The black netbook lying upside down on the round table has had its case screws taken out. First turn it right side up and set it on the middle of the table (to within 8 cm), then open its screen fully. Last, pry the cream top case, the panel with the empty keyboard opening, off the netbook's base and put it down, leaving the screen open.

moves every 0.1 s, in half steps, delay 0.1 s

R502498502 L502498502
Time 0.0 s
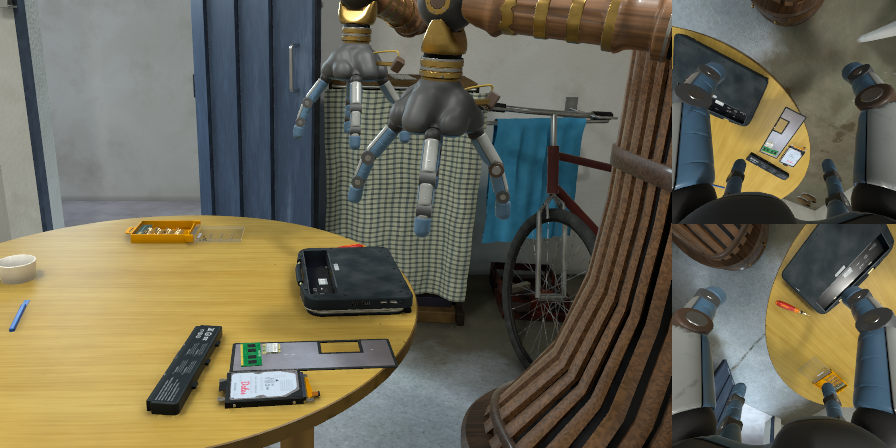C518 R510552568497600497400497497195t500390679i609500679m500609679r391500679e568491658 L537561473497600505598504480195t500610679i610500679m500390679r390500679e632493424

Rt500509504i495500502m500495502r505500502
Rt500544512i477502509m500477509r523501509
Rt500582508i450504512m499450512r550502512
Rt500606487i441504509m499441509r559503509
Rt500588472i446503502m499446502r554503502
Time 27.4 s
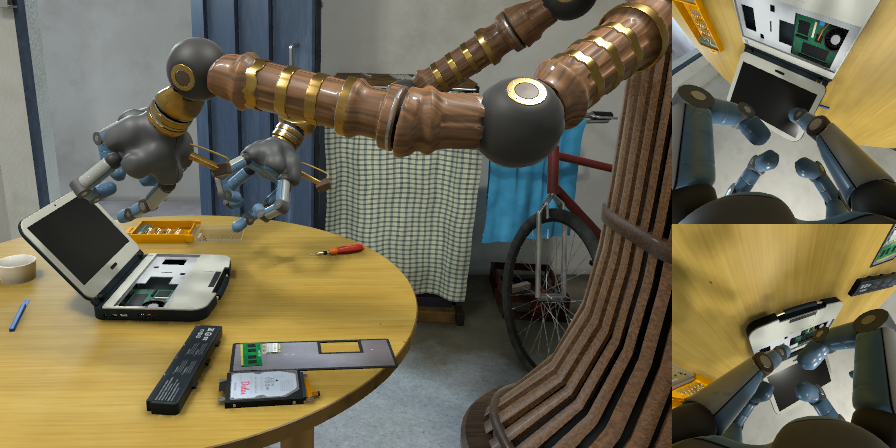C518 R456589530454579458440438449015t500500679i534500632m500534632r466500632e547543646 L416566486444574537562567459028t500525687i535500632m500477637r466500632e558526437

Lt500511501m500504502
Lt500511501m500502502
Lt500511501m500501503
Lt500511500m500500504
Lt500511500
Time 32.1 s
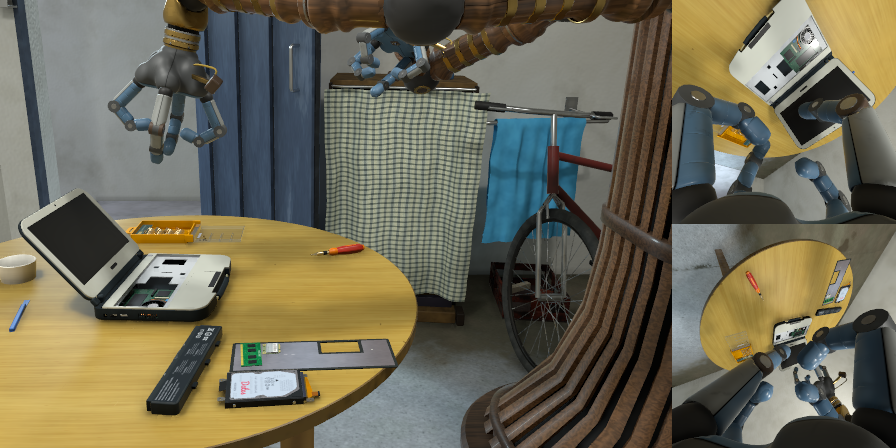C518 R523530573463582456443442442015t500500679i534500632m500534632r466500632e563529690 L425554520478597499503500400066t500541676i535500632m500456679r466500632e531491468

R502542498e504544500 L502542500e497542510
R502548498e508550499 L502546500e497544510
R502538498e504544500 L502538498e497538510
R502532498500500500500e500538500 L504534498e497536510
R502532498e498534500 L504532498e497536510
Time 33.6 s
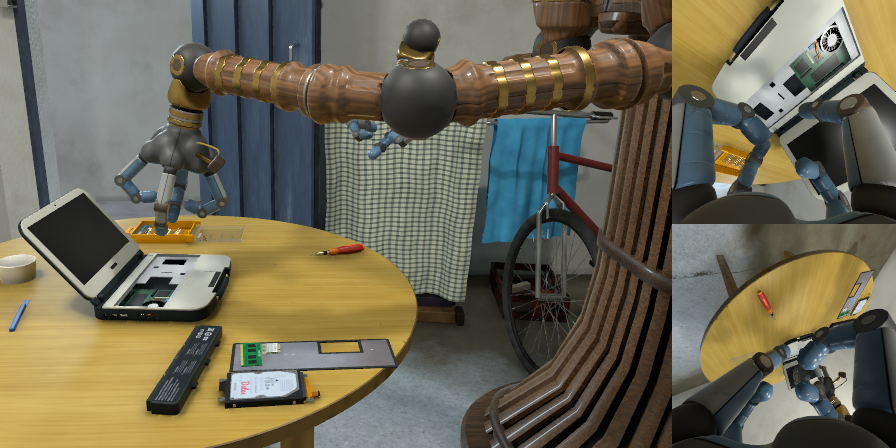C518 R523563573463582456443443442015t500500679i534500632m500534632r466500632e564561690 L425587520478597499503500400066t500541676i535500632m500456679r466500632e531523468

R502534498e500538500 L502532498e497538510
R502534500e500538500 L502532498e497538508
R502530498e496536500 L502530498e497536508
R502522498e492526499 L502522498e497530508
R502510498e494514501 L502510498
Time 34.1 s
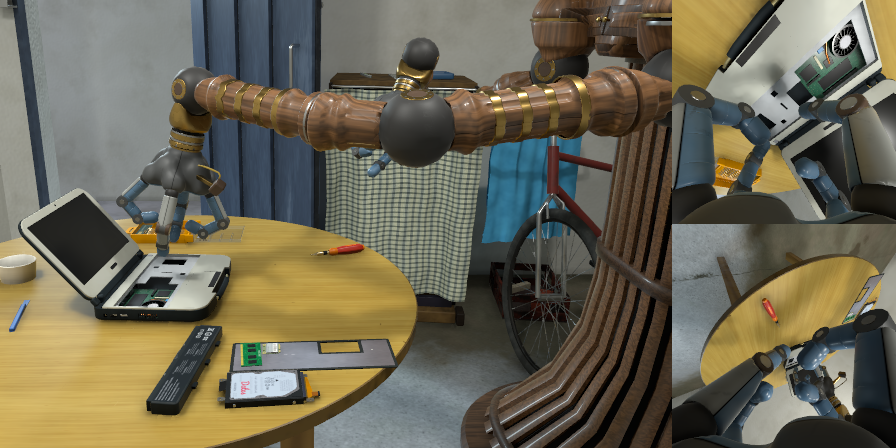C518 R523572573463582456443442442015t500500679i534500632m500534632r466500632e564571689 L425596520478597499503500400066t500541676i535500632m500456679r466500632e531533468

hold
L504498500
hold
hold
L502502498
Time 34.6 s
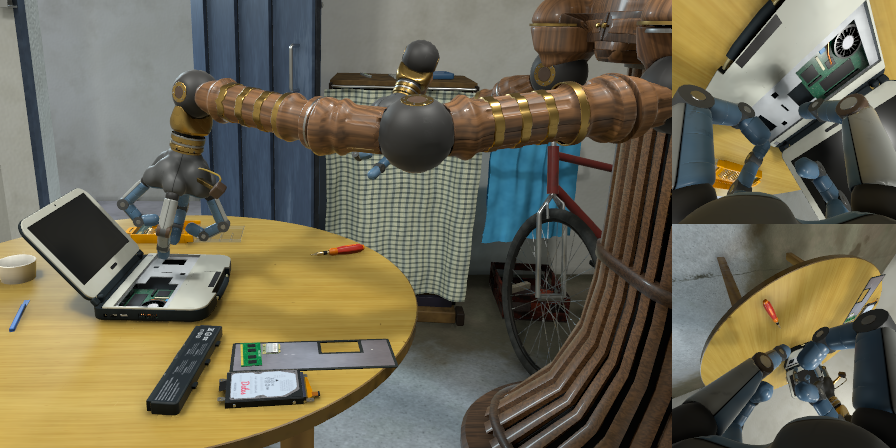C518 R523573573463582456443443442015t500500679i534500632m500534632r466500632e563572689 L425597521478597499503500400066t500541676i535500632m500456679r466500632e531535468

L498514498500504496500
L496526500501506490500
L496536502501506488500
L496536502499506490500
L498532498
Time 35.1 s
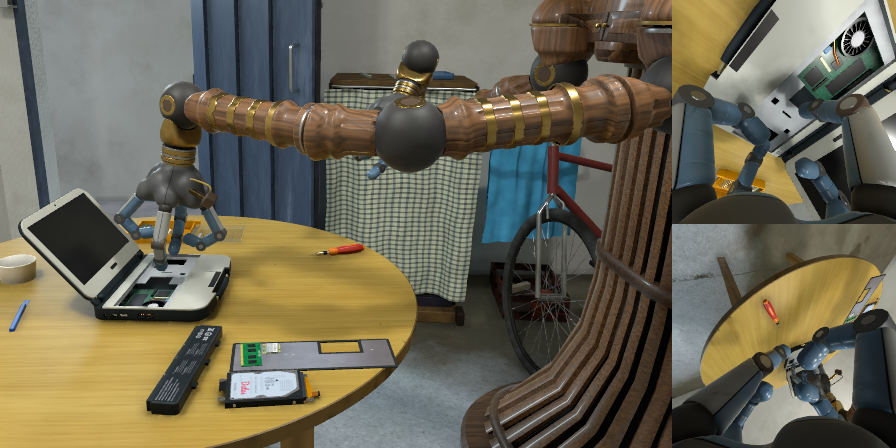C518 R523573573463582456442443442015t500500679i534500632m500534632r466500632e563572689 L424604521485599501499500400066t500541676i535500632m500456679r466500632e530536475

L502526498
L504520496
L502514498
L502508498
hold
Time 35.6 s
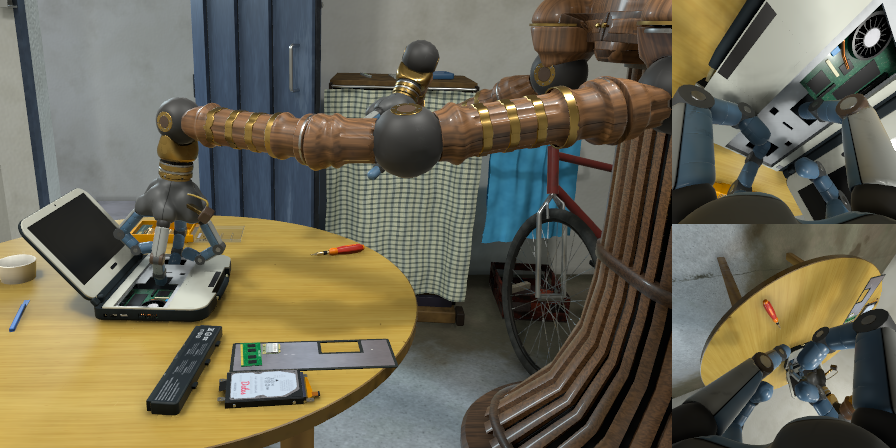C518 R523573573463582456443443442015t500500679i534500632m500534632r466500632e563572689 L424610521486599500498500400065t500541676i535500632m500457679r466500632e530539478

Lm500497500
Lm500496501
Lt500491502m500496501
Lt500496505m500505501
Lt500496504
Lt500495504
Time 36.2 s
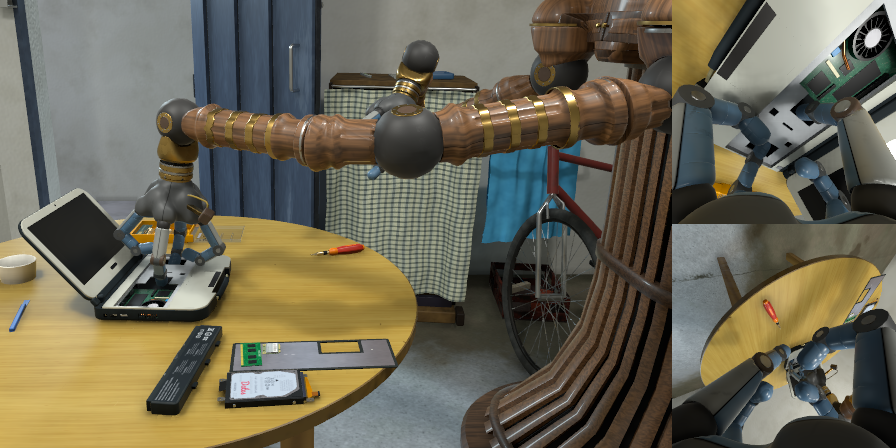C518 R523573573463582456443443442015t500500679i534500632m500534632r466500632e563572690 L424610520486599500498500400060t500536679i535500632m500457679r466500632e530539478

Lm500503500
Lt500495503m500503500
Lt500492501m500504500
Lt500491499m500506500
Lm500507499
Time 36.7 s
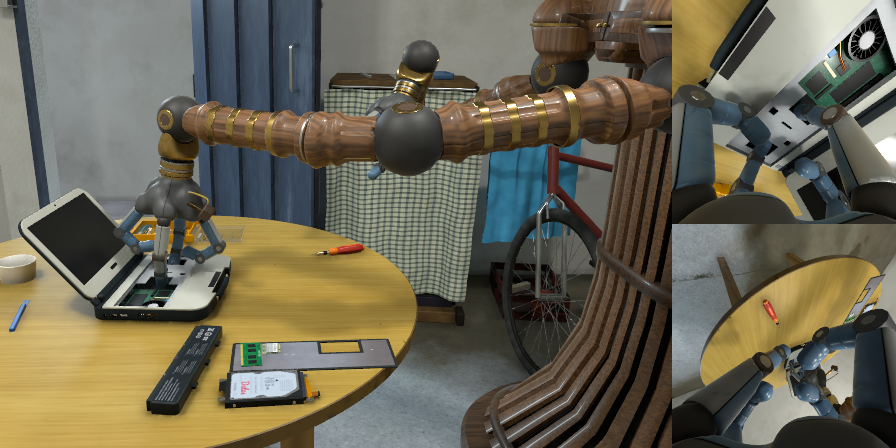C518 R523573573463582456443443442015t500500679i534500632m500534632r466500632e563572689 L424609520486599498498498400055t500533685i535500632m500458681r466500632e530539479

Lt500493498m500508499
hold
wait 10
Lm499507498
Lt500482494m500506500
Lt500480493m500506501
